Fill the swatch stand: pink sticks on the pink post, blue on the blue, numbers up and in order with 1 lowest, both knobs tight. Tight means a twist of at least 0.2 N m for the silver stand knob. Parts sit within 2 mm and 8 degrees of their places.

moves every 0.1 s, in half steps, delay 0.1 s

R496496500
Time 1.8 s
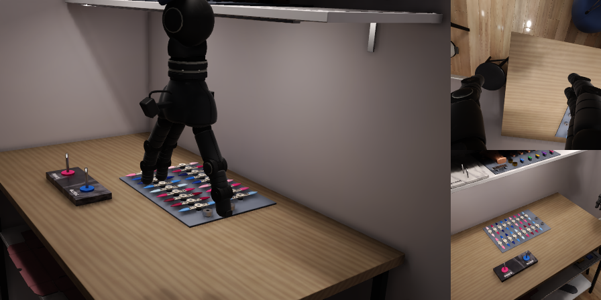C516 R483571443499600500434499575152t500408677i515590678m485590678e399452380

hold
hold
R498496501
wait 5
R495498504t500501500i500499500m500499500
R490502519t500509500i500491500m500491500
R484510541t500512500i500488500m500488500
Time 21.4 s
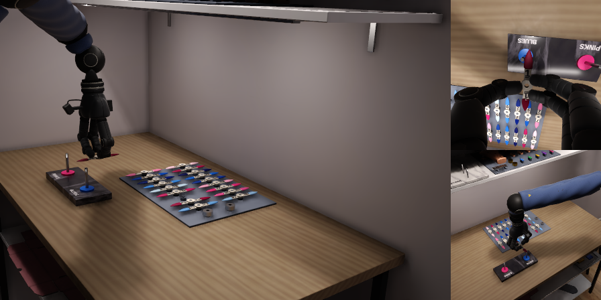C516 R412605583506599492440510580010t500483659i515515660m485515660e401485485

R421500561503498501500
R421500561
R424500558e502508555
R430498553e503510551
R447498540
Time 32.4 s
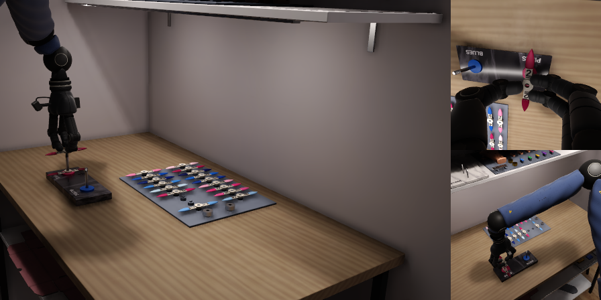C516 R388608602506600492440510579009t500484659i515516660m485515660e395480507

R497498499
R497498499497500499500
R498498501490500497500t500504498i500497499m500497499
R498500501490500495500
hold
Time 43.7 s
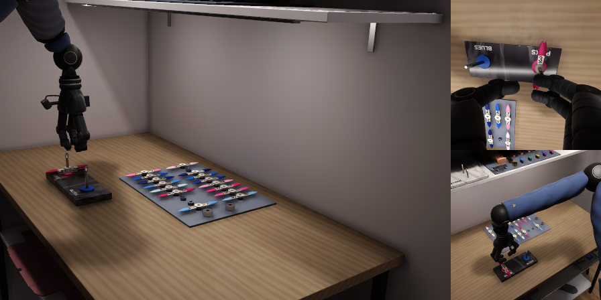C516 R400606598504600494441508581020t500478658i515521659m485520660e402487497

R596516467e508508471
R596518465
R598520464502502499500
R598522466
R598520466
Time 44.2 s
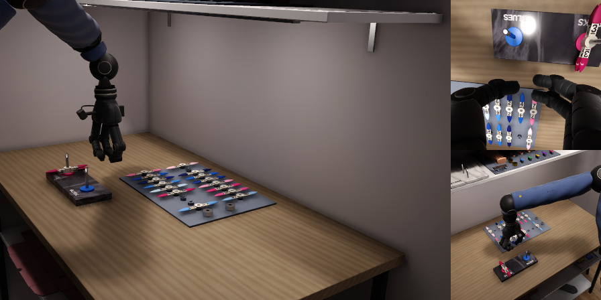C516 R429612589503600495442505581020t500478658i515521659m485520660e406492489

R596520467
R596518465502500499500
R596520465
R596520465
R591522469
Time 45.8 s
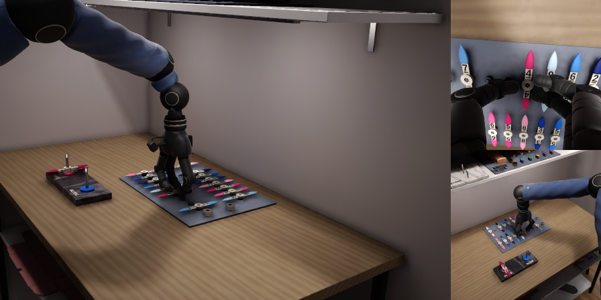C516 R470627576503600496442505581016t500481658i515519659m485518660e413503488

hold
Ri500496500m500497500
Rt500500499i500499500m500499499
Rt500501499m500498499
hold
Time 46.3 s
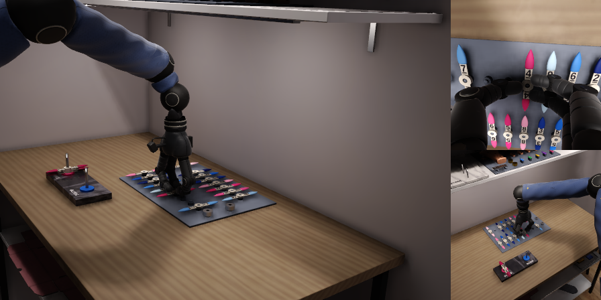C516 R470627576503600496443505582010t500483658i515516660m485516660e413504488

Rt500503499i500498499m500498499
R497492499m500497499
R497486499i500497499
R498478501
R494470500t500503499
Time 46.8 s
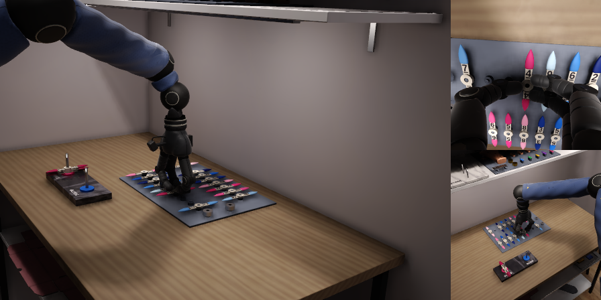C516 R470624576503600496443505582010t500483658i515516660m485516660e413503488

R483466505m500496499
R465464509
R436464518
R411462526t500504498i500497499
R400460530501498502500
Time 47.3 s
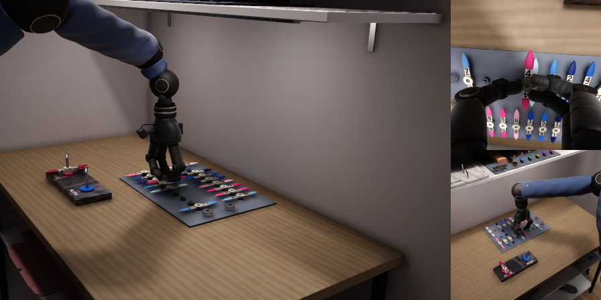C516 R458617579503600496443505582010t500483659i515516660m485515660e410498486

R397458534t500505498m500496498
R398460531501498502500t500506497i500496498m500495497
R396460532i500495498
R396460532501498502500
R395462534i500496498
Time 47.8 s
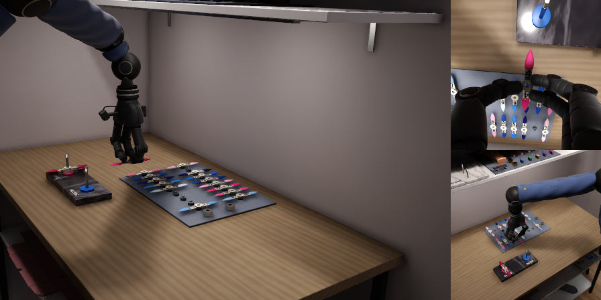C516 R429606589503600497441504581010t500483659i515516660m485515660e405490486

R393476535499498503500
R393490535499496503500
R392500536
R391504534501498502500
R395504533
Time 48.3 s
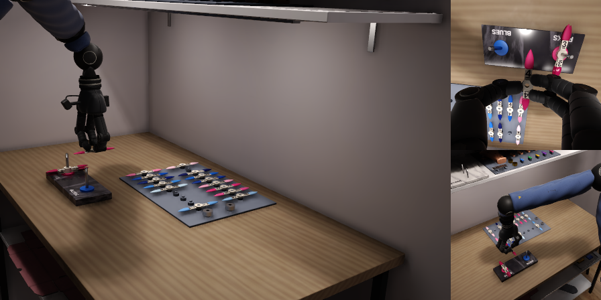C516 R402605597504600496440505579010t500483659i515516660m485515660e401485494

R402504530
R425510523t500505498
R452514514m500496498
R477512507
Rt500503498i500498499m500497498
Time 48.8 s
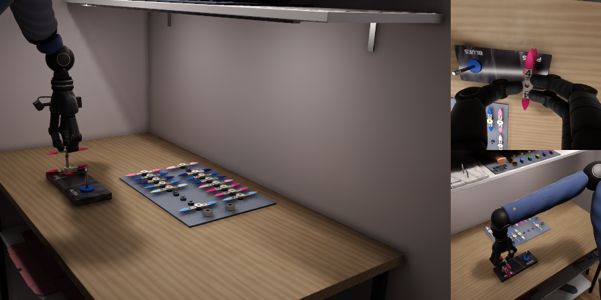C516 R388608602503600496440505580009t500483659i515516660m485515660e399483502

hold
R497496499
hold
R497498499
R497500499
R497504499
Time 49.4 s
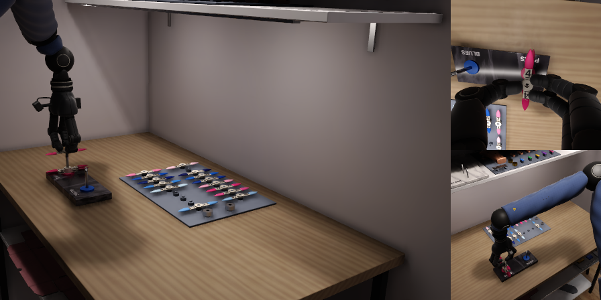C516 R388608602502600496439504579010t500483659i515516660m485515660e399484502

R499508498
R499516498
R497524499
R497530499
R497528499t500504498i500497498
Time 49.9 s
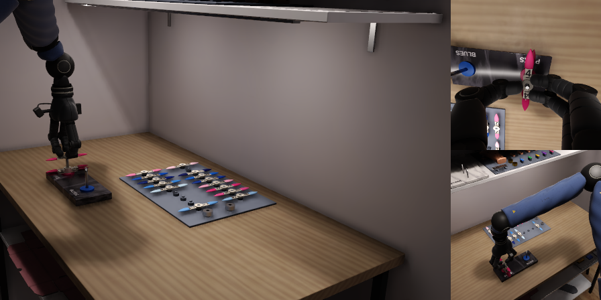C516 R388615602502600496440505580010t500483659i515516660m485516660e400486504

R497528499
R497526499
R497516499
hold
hold
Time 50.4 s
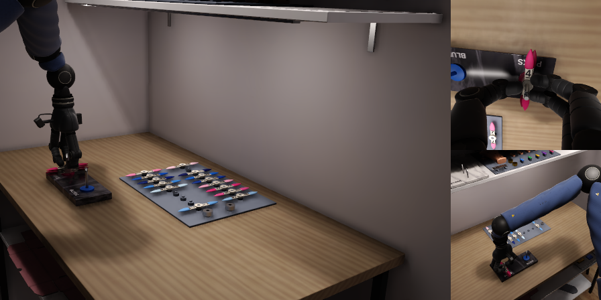C516 R388619602502600496440505580010t500483659i515516660m485516660e402489505

Rm500496498
Rt500502499i500498499m500498499
R499498498502502499500t500501500i500499500m500499500
R499498498502504499500t500499500i500501500m500501500
R497496499500504500500t500497500i500503500m500503500
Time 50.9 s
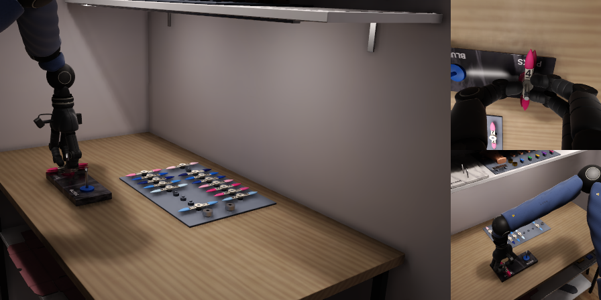C516 R388619602503600497441504580010t500484659i515516660m485516661e402489505

R497490499t500495500i500504500m500504500
R497472499t500495500i500504500m500505500
R497452499
R497434499
R514436497
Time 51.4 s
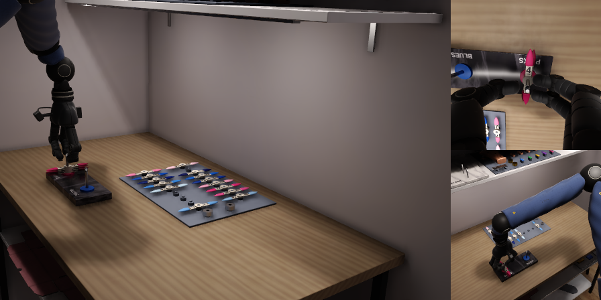C516 R388611602502600497441504581020t500478659i515521660m485521660e400485502

R549456494
R583482487
R601500484
R607508484499500498500
R607512484499500496500
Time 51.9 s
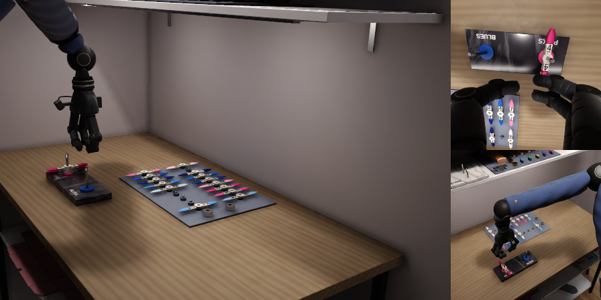C516 R412607599502600497441504581021t500478659i515521660m485521660e401486497

R606514484
R606514484499500496500
R607514484
R607514484499502496500
R607514484499502496500
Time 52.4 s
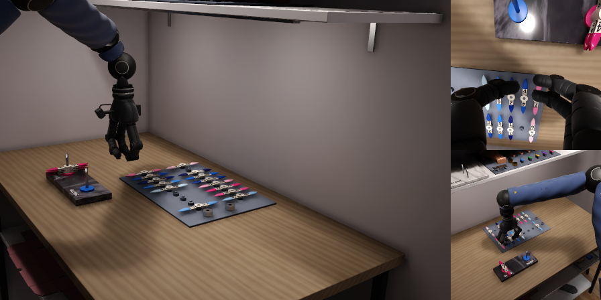C516 R440612595502600495442505581021t500478659i515521660m485521660e405491498

R605514483
R606514484499500496500
R607514484
R606514484499500496500
R606514484499500496500
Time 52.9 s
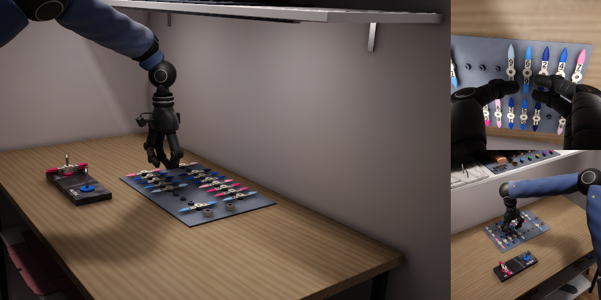C516 R466616592503600494442506581021t500478659i515521660m485521660e407496505

R606514484498500494500
R606514484
R604514485
R600516487
R586518488
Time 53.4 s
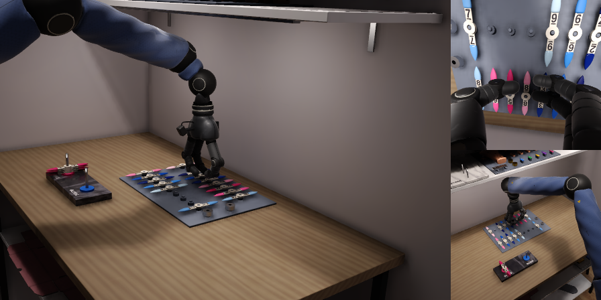C516 R493620588504600493442508581021t500478659i515521660m485521660e409505518

R561520491
R536520494
R516518496
R502512499
R496504500
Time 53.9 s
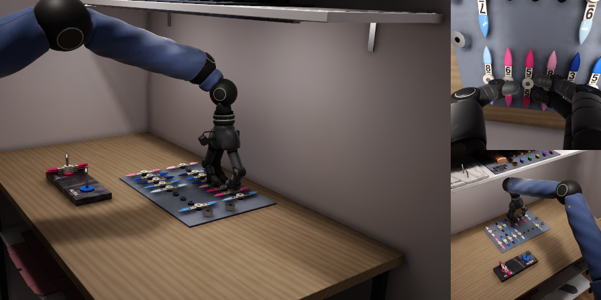C516 R503626587505600493442508581021t500478659i515521660m485521660e411511524

hold
R497496499
hold
Rt500506500i500495500m500495500
R497500499
R497502499t500506500i500495500m500495500
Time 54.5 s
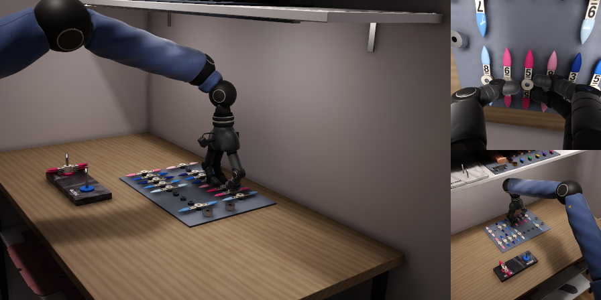C516 R503627587505600493442508581012t500483659i515517660m485517660e411511523

Rt500500499i500500499m500499499
Rt500501498i500498499m500498498
Rt500504497i500497498m500496498
Rt500505497i500496498
Rt500505498i500496499
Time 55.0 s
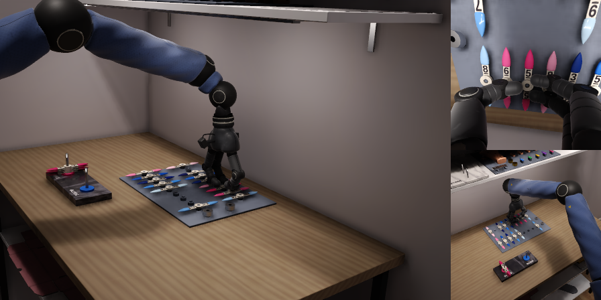C516 R503627587505600493442508581010t500483658i515516659m485516660e412512523

R497496499
R497492499m500496498
R497484499i500495498m500495498
R497476499t500504498i500496498m500496498
R489470500i500496499
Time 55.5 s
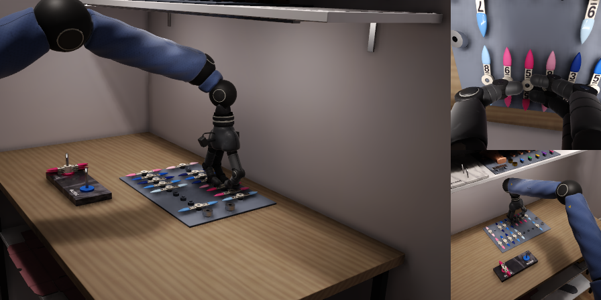C516 R503624587505600493442508581010t500483658i515516660m485516660e411510523

R472468500m500497499
R448470503
R417474509
R396478513
R385478515i500496498m500496498
